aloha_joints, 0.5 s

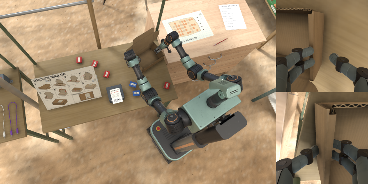R joints 43 -8 68 8 -99 -89, 659 -116 37, 19 25 -95, -12 96 23, 16, tips 0 -12 144, 12 22 145, -12 20 146. L joints 48 -5 68 13 -110 -77, 645 133 82, 9 -27 -96, -6 96 -27, 27, tips 0 22 145, 12 -23 146, -12 -21 146. Torso joints 695. Base. Camera 40 595 1601, 24 -22 -95, -54 -84 6
[0.839, -0.089, 1.194, 0.218, -1.918, -1.350, 0.21, 0.000, 0.022, 0.145, 0.012, -0.023, 0.146, -0.012, -0.021, 0.146, 0.757, -0.134, 1.181, 0.143, -1.727, -1.551, 0.13, 0.000, -0.012, 0.144, 0.012, 0.022, 0.145, -0.012, 0.020, 0.146, 0.695, 0.000, 0.000, 0.000]

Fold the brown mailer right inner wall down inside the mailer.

[0.832, -0.097, 1.164, 0.189, -1.901, -1.367, 0.20, 0.000, 0.023, 0.145, 0.012, -0.020, 0.148, -0.012, -0.021, 0.147, 0.759, -0.141, 1.136, 0.116, -1.689, -1.554, 0.00, 0.000, 0.009, 0.132, 0.012, 0.006, 0.141, -0.012, 0.001, 0.139, 0.693, 0.000, 0.000, 0.000]
